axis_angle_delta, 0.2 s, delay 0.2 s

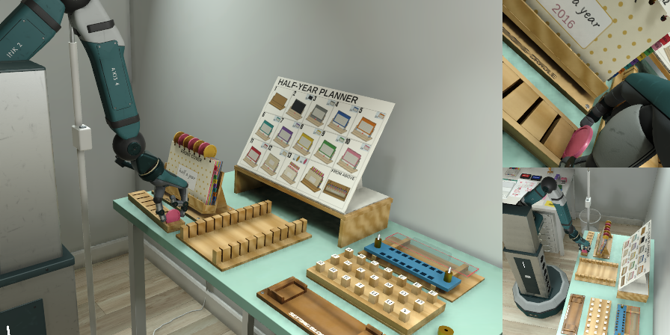R -3 -451 40, -8 1 -100, -6 -100 0, 24, tips 15 19 124, 16 73 125, 6 44 69. Base. Camera -1007 161 603, 71 -62 -34, -64 -77 5

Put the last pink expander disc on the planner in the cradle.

position: 0.0 0.0 2.5; gripper: 0.9; thumb: 0.1 1.1 -0.2; index: 0.1 -1.1 -0.2; middle: 0.0 0.0 -0.4
base: 0.0 0.0 0.0
